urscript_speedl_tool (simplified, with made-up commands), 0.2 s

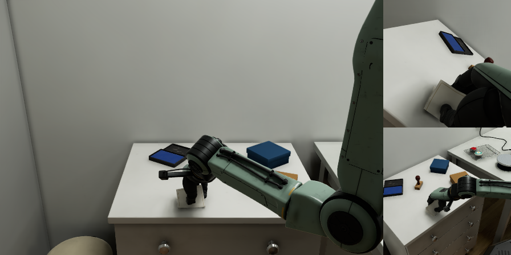R -1 615 932, -1 100 7, -7 -7 99, 13, tips 27 69 139, 28 100 150, 6 100 149, -16 99 146. Camera 630, 0 38 92, 100 1 0

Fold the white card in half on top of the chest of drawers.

speedl(in_tool([0.000, 0.003, -0.012, 0.37, 0.04, 0.00]), a=5)
rq_move(227)
set_thumb([0.000, 0.000, 0.000])
set_index([0.000, 0.000, 0.000])
set_middle([0.000, 0.000, 0.000])
set_ring([0.000, 0.000, 0.000])
